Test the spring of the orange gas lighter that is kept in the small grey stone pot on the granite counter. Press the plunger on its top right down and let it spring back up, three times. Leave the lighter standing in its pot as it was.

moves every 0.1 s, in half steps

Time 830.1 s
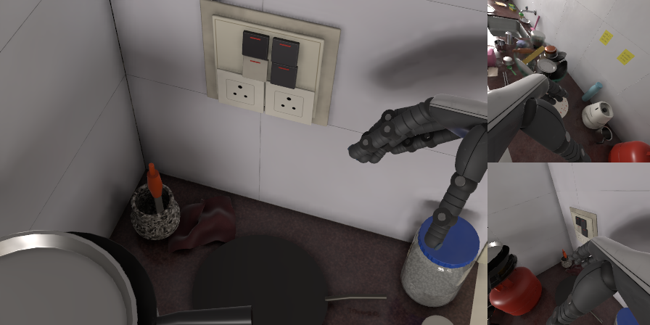C553 R547682372437567462454507588136t521485675i530648677m506649678r482650673l460647646e710638353 L498678191455558568567472569136t521515675i530352677m506351678r482350673l460353646e658649162

R503498500 L503498500
R503504500 L503502500
R503514500e496520498 L503514500e497516500
R504530499e499538498 L503530500e497534500
R504546499e498550497 L504546499e498546501
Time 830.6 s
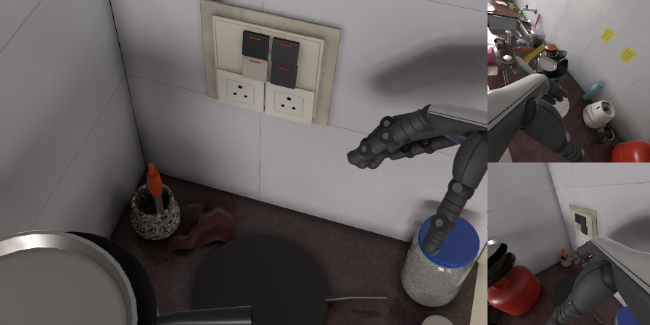C553 R547686372437568462454507588136t521485675i530648677m506649678r482650673l460647646e710642353 L498683191455558568567472569136t521515675i530352677m506351678r482350673l460353646e658653162

R503554500e496548495 L503552500e500546503
R502548499e496546498 L503548500e498542501
R502542499e496546498 L503542500e498542501
R503540500e498546497 L503538500e497542500
R504540502e497546500 L503540500e497542500
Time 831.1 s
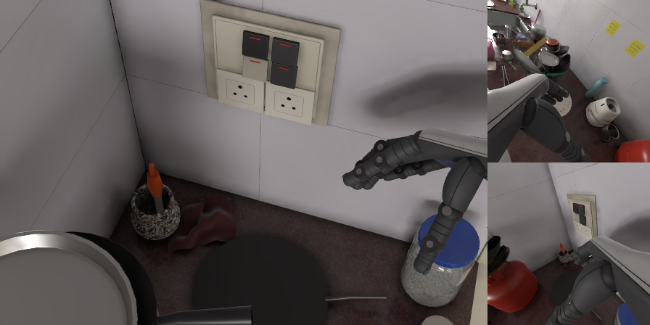C553 R547699372437568462454507588136t521485675i530648677m506649678r482650673l460647646e710653353 L498696191455558568567472569136t521515675i530352677m506351678r482350673l460353646e658664162

R504540499e497546500 L503540500e497542500
R503536500e497546500 L504536499e497542500
R503528500e497544502 L504528499e496540498
R503512500e498528504 L502512499e496524498
hold
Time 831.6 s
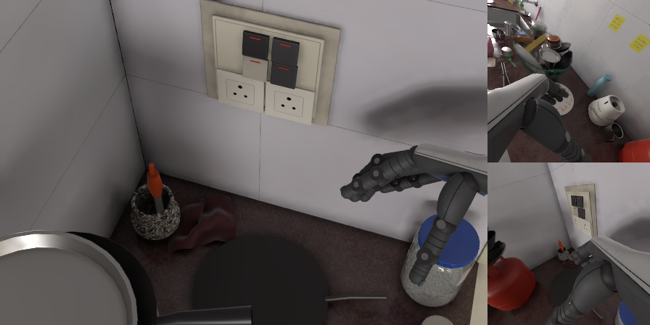C553 R547706372437567462454507588136t521485675i530648677m506649678r482650673l460647646e710663353 L498703191455558568567472569136t521515675i530352677m506351678r482350673l460353646e658675162

L503496500
hold
hold
hold
Rt521512503i501508497m500504500r500501500
Rt564550497i503525488m500520497r499510497l499502499
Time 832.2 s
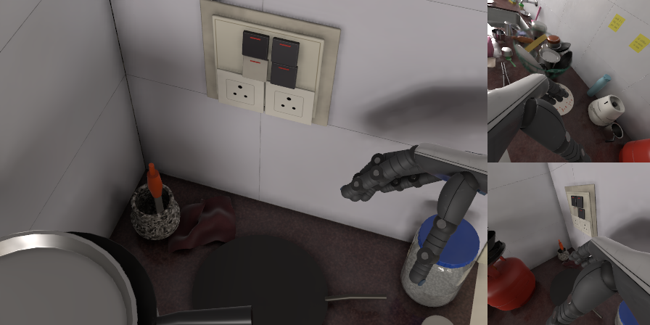C553 R547706372437568462454507588136t526486676i530650676m506650678r482650673l460647646e710663353 L499703191455558568567472569136t521515675i530352677m506351678r482350673l460353646e658674162

Rt584593473i506544472m500538490r497525490l495505497
Rt558621444i506542469m501551478r494544475l489516488
Rt501614434i505534469m501546472r495535479l486525477
Rt473572456i503516483r496528478l488521480
Rt476531482r498512489l493513486
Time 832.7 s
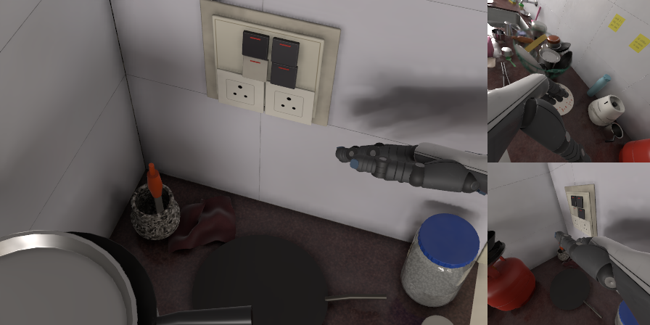C553 R547706372437568462454507589049t595636611i537700643m506714649r476697647l447668630e710663353 L498703191455558568567472569136t521515675i530352677m506351678r482350673l460353646e658674162

Rt489504501i496490509m499494505r499505495l496507491
Rt495483513i488454531m498445530r501471520l499498502
Rt485463518i486408537m500377514r505406527l506449523
Rt470446511i492392519m503365462r509364482l519398504
Rt453437493i499420501m504409434r509391433l522394459
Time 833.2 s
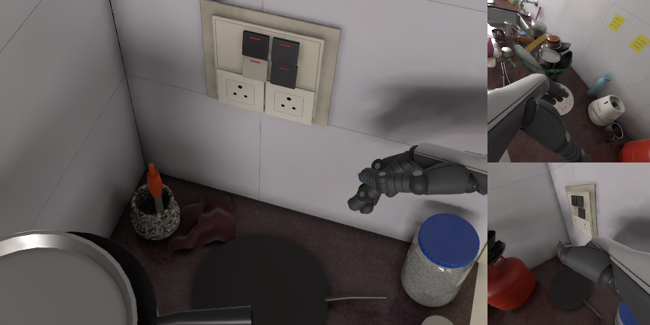C553 R547707372437568461454507588000t568609626i522610683m506594662r481607666l456616649e710663354 L498703191455558568567472569136t521515675i530352677m506351678r482350673l460353646e658674162

Rt464455491m503468449r505450428l512438439
Rt478474494i502486496m501494482l508485455
Rt491494496i501494498
Rt498498498m500500494l501501495
R500500500t499499497i500499500
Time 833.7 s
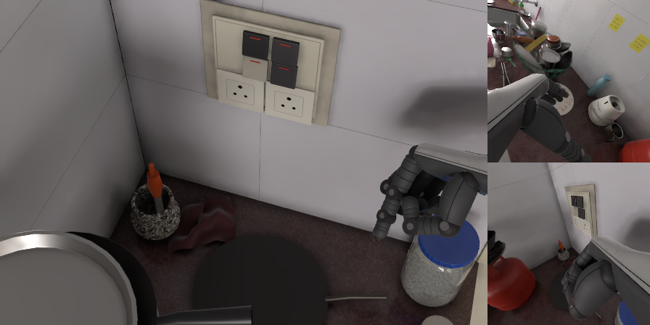C553 R547707372437568462454507588000t531564616i525568677m509562610r486557594l468555586e710663353 L499703191455558568567472569136t521515675i530352677m506351678r482350673l460353646e658674162

R497504502t499499498
R494508505503500500500i500500501
R489514509504500499500
R483518514506500498500
R475524517508500497500
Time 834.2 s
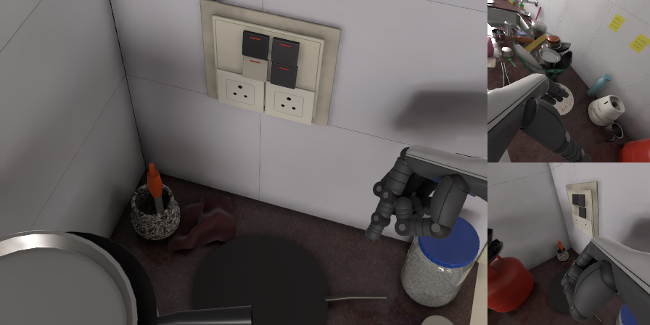C553 R544710374438569463454505588000t530562614i525566676m509562606r486557594l468555585e707666354 L499703191455558568567472569136t521515675i530352677m506351678r482350673l460353646e658674162

R470530521509502498500
R464532523510502497500
R461536525512502496500
R455538527513502495500e441536503
R449540529515502496500
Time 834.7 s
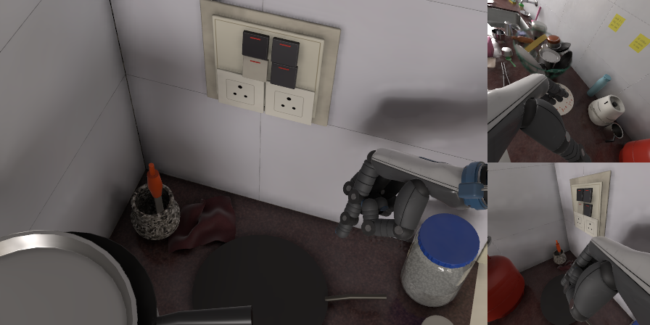C553 R534720381440574470454499589000t530562614i525566676m509562606r486557594l468555585e695673355 L498703191455558568567472569136t521515675i530352677m506351678r482350673l460353646e658674162

R445540533515502496500
R439540535516502495500
R436538538518504494500
R431536539519504492500
R428532538519504492500
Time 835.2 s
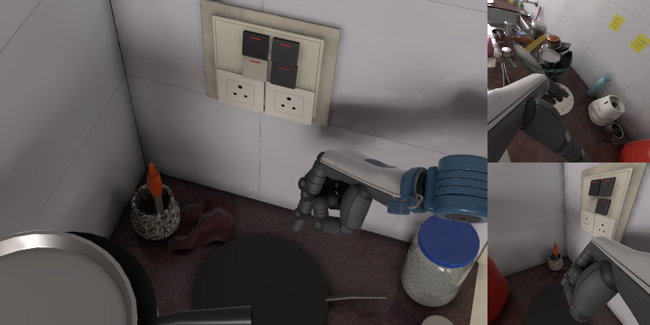C553 R517731391444581481454489588000t530562614i525566676m509562606r486557594l468555585e675682356 L498703191455558568567472569136t521515675i530352677m506351678r482350673l460353646e658674162

R426528538519504492500
R425526541519504492500
R424520542519504492500
R424516542519504492500
R424512539519504492500
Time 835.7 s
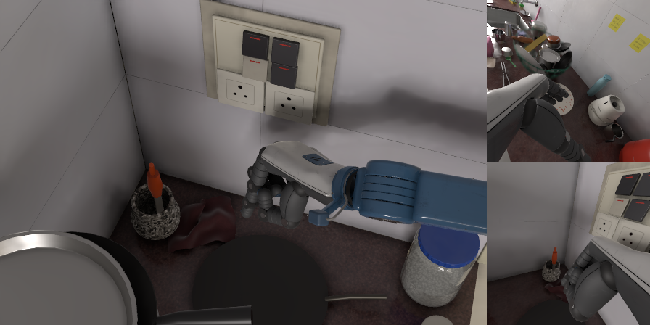C553 R496739402450586496455478586000t530562614i525566676m509562606r486557594l468555585e651688356 L498703191455558568567472569136t521515675i530352677m506351678r482350673l460353646e658675162

R426506538519504492500
R428502538518506491500
R431496539518506491500
R433494537517504492500
R436490535517504492500e406492490
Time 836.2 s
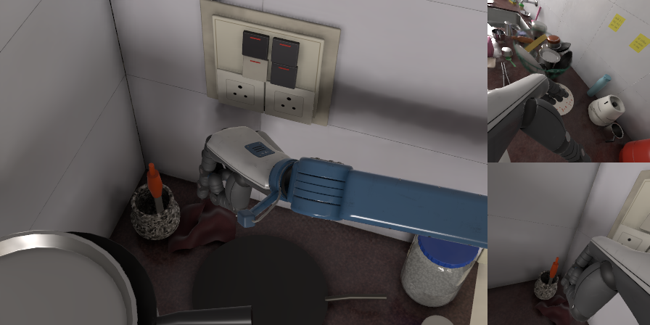C553 R477741413457590510455469584000t530562614i525566676m509562606r486557594l468555585e627689357 L498703191455558568567472569136t521515675i530352677m506351678r482350673l460353646e658675162

R440486534515504493500e409490485
R447484529514504492500e415488488
R452484530512504493500e421486493
R457482526512504493500e428484493
R463482524511504494500e434484493
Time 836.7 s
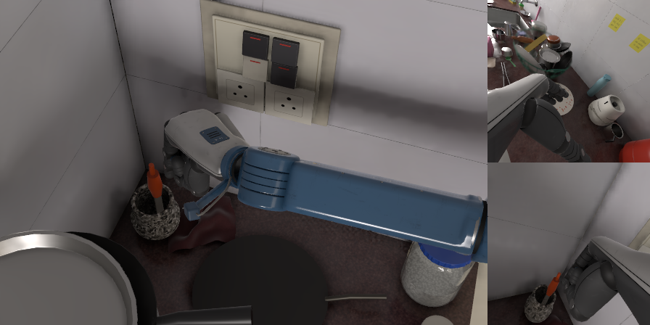C553 R463739423464591521455463581000t530562614i525566676m509562606r486557594l468555585e607685355 L498703191455558568567472569136t521515675i530352677m506351678r482350673l460353646e659675162

R468482520509502495500e441484496
R472484517506502495500e448484495
R477484516506502495500e455484497
R484486512505502496500e462486497
R489488509504502499500
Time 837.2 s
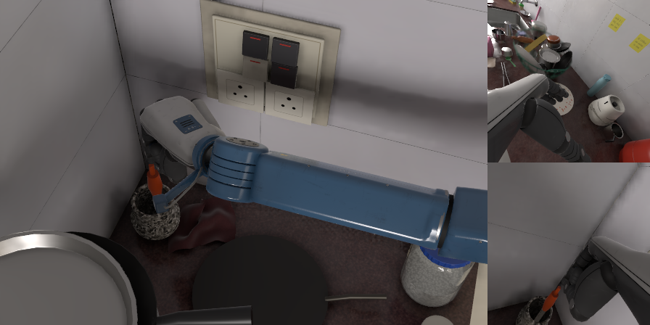C553 R455736428469591527454460579000t530562614i525566676m509562606r486557594l468555585e596682355 L498703191455558568567472569136t521515675i530352677m506351678r482350673l460353646e659675161

R494490505504500499500
R497494502
hold
hold
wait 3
R506494498
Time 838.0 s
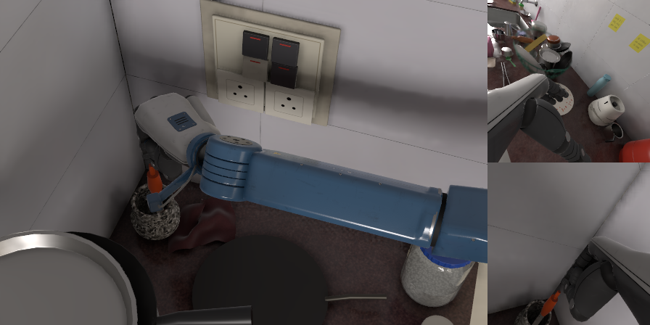C553 R454735429469591529454459579000t530562614i525566676m509562606r486557594l468555585e594681355 L498703191455558568567472569136t521515675i530352677m506351678r482350673l460353646e659675161

R506492498
R506492498
hold
hold
hold
R505506496
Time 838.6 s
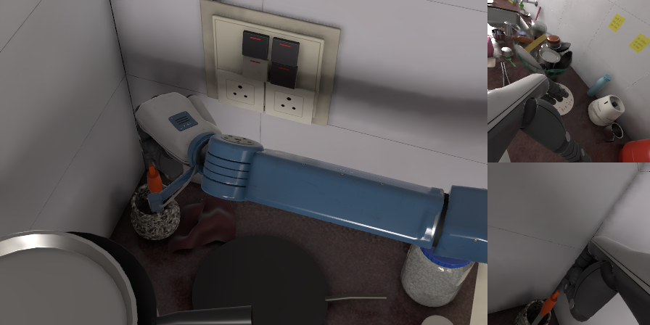C553 R454735429469591529454459579000t530562614i525566676m509562606r486557594l468555585e595681355 L498703191455558568567472569136t521515675i530352677m506351678r482350673l460353646e659675161

R507516492
R507526492
R505528496
R504532499
R504534499
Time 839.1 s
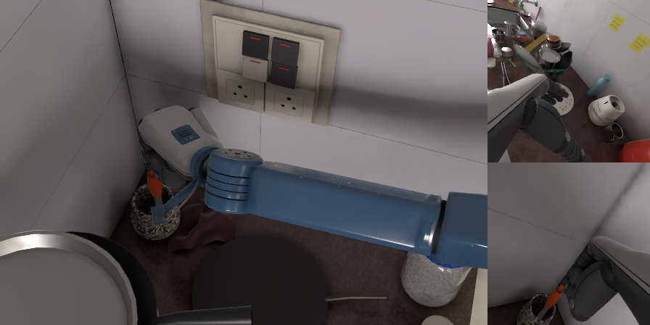C553 R454743428469591529454459579000t530562614i525566676m509562606r486557594l468555585e594681354 L498703191455558568567472569136t521515675i530352677m506351678r482350673l460353646e659675161

R504532499
R506528498
R506522498i499503501
R506512498i499503501
R504484499i499502501
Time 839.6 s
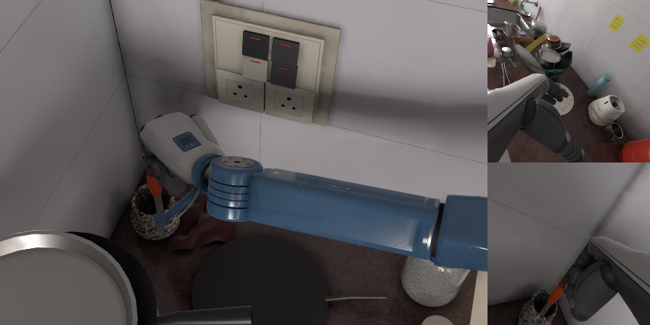C553 R455745428469590530454458578000t530563614i524570678m509562606r486557594l468555585e593681354 L499703191455558568567472569136t521515675i530352677m506351678r482350673l460353646e659675162

R504462499
R504468499i500498499
R504484499
Ri500499500
Ri500498500
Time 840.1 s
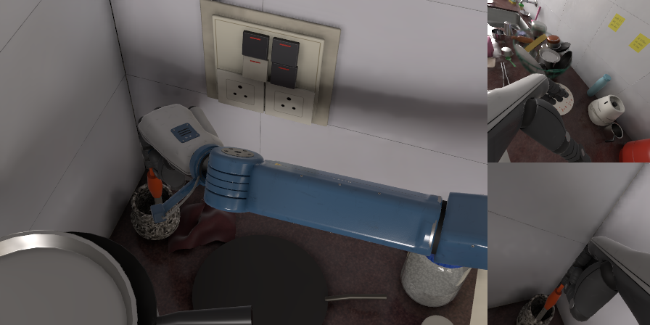C553 R455741428469591529454459579000t530563614i524569677m509562606r486557594l468555585e594682354 L498703191455558568567472569136t521515675i530352677m506351678r482350673l460353646e659675161

Ri500499500
R504496499
R503506500
R503522500
R503532500
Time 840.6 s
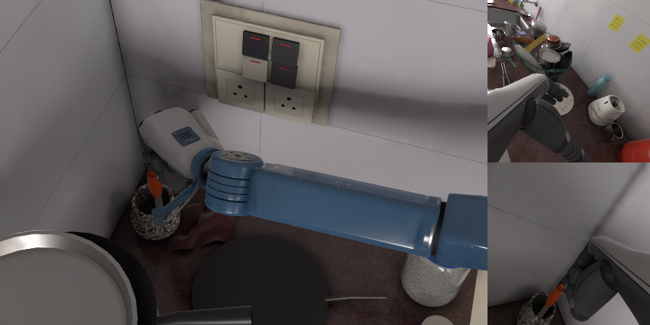C553 R455744428469591529454459579000t530563614i524568677m509562606r486557594l468555585e594681353 L498703191455558568567472569136t521515675i530352677m506351678r482350673l460353646e659675161

R503530498
R506524498
hold
R504498499i501497499
R504472499i501496499
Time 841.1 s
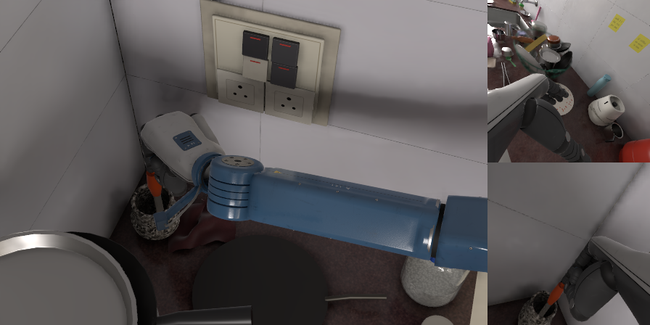C553 R455744428469590530454458578000t530563614i524570678m509562606r486557594l468555585e593681353 L499703191455558568567472569136t521515675i530352677m506351678r482350673l460353646e658675162

R504462499i501495499
R503476498
R502488499i499500500
Ri499501501
Ri500501501
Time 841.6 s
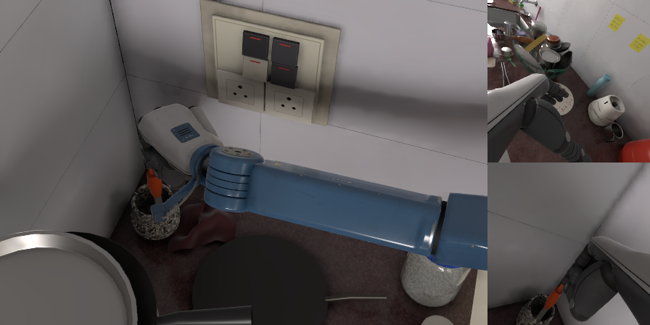C553 R454741428469591529454459579000t530563614i525567676m509562606r486557594l468555585e594682353 L498703191455558568567472569136t521515675i530352677m506351678r482350673l460353646e659675161

Ri500501500
hold
R504502499
R504516499
R503530498i499502501
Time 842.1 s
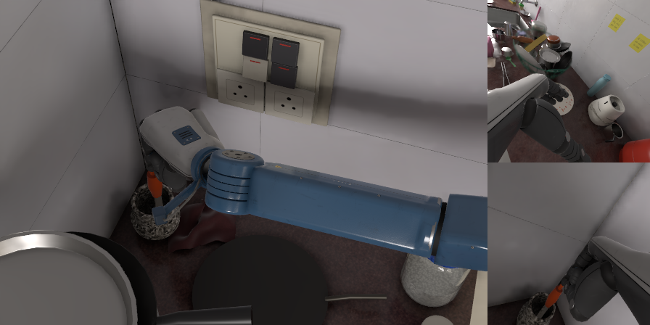C553 R455743428469591529454459579000t530562614i525565676m509562606r486557594l468555585e594682353 L498703191455558568567472569136t521515675i530352677m506351678r482350673l460353646e659675161

R502530499
R504526499i500503501
R506520498
R505506496i500498499
R503480498i500497499
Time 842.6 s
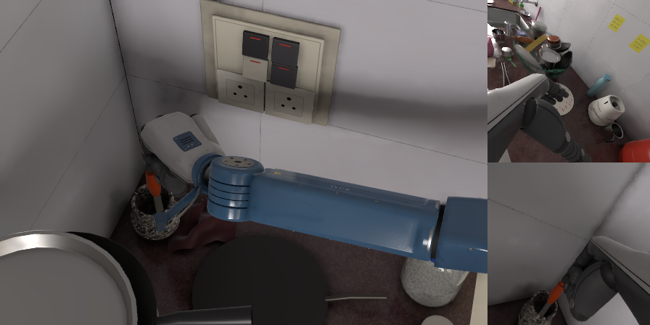C553 R455745428469590530454458578000t530563614i524572678m509562606r486557594l468555585e593681353 L499703191455558568567472569136t521515675i530352677m506351678r482350673l460353646e658675162

R505454496
R510440487503498500500i501492498e522508503
R517436474510494503500i500497499e536514497
R527442453514490505500
R535452437512490506500i500502501
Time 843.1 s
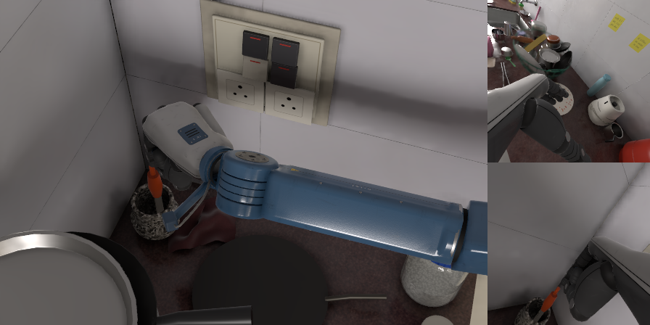C553 R458732421466588534451453573000t530563614i525566676m509562606r486557594l468555585e602685352 L498703191455558568567472569136t521515675i530352677m506351678r482350673l460353646e659675161

R539466426512490506500
R537478430511492504500e555516490
R530488444510494503500e546506517
R520492461e529500528
R511498481501498502500e511498517
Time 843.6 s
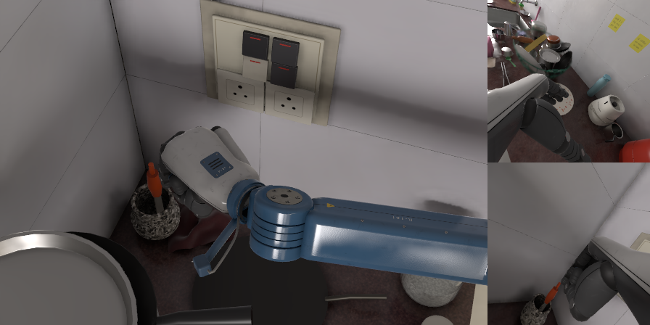C553 R465727407462584539449446567000t530563614i525568677m509562606r486557594l468555585e616688351 L498703191455558568567472569136t521515675i530352677m506351678r482350673l460353646e658675162

hold
R503496498
hold
Rt500500501i499502501
R504496499t499500516i498517504m500500509r500500503
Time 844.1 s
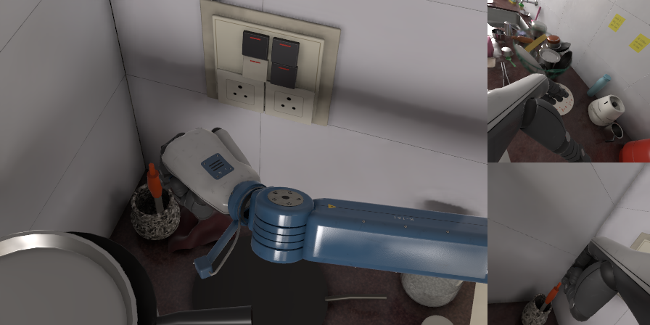C553 R465727407461584538449446567000t530563615i524569677m509562606r486557594l468555585e617688352 L498703191455558568567472569136t521515675i530352677m506351678r482350673l460353646e658675162

Rt496484547i499543506m498511537r500496522l501497511
Rt493447560i502559504m497546564r497524562l500505544
Rt493430544i504563498m497581559r496571574l493544567
Rt496442516i506541495m499573532r497591552l487584550
Rt498468498i504524494m500537508r499569516l492584516
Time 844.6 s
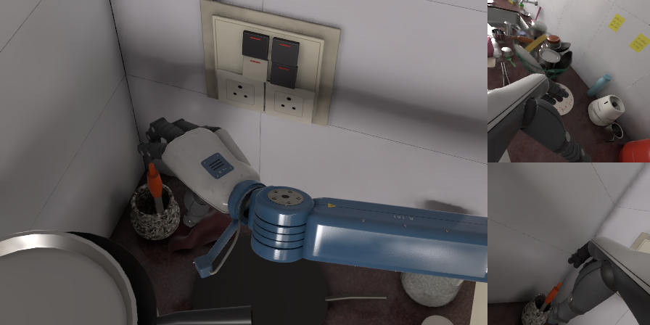C553 R465728407461584538449446567127t522493678i528641679m505641679r482632676l458615656e617688352 L498703191455558568567472569136t521515675i530352677m506351678r482350673l460353646e659675162

Ri503511497m500515499r501528499l500543496
Rm500506499r500510498l503514494
Rl502507496
Rt500499500
hold
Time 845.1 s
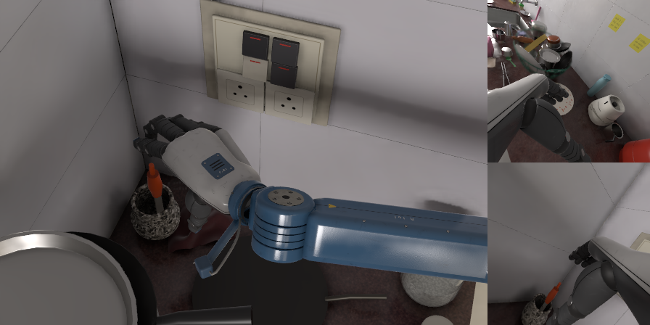C553 R465728407461584538449446567136t521484675i530649677m505649678r482650673l461645647e617688352 L498703191455558568567472569136t521515675i530352677m506351678r482350673l460353646e659675162

hold
hold
hold
hold
hold
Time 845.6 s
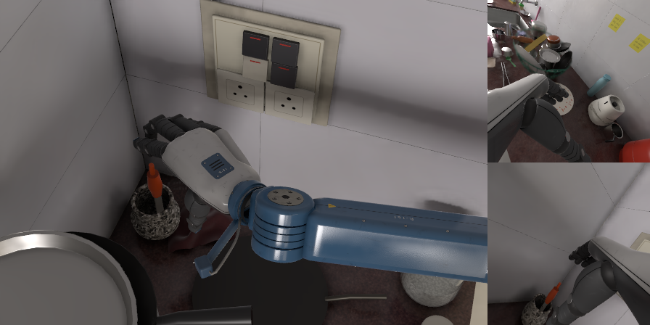C553 R465727407461584538449446567136t521484675i530649677m505649678r482650673l460646646e617688352 L498703191455558568567472569136t521515675i530352677m506351678r482350673l460353646e659675162

hold
hold
hold
hold
hold
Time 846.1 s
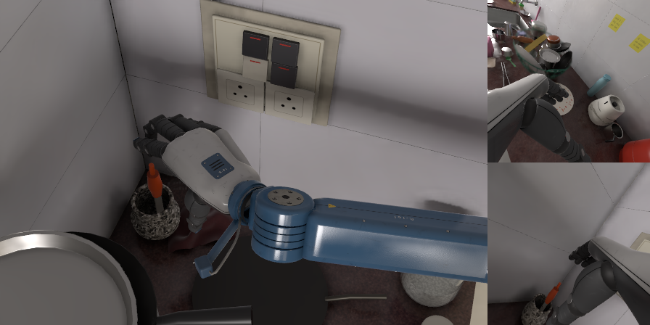C553 R465727407461584538449446567136t521484675i530649677m505649678r482650673l460646646e617688352 L498703191455558568567472569136t521515675i530352677m506351678r482350673l460353646e659675162

done
